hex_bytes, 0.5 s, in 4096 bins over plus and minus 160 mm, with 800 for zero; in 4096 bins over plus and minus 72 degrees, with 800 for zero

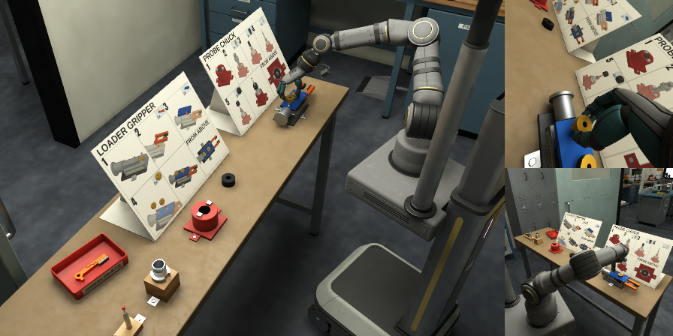R 134 967 1434, 0 100 0, -98 0 -19, 23, tips 13 20 104, 18 56 105, 4 55 105. Base. Camera 1048, 0 67 74, 100 -1 0

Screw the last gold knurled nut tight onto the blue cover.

80D811828800800800E7A800800800800800800800800800800800800
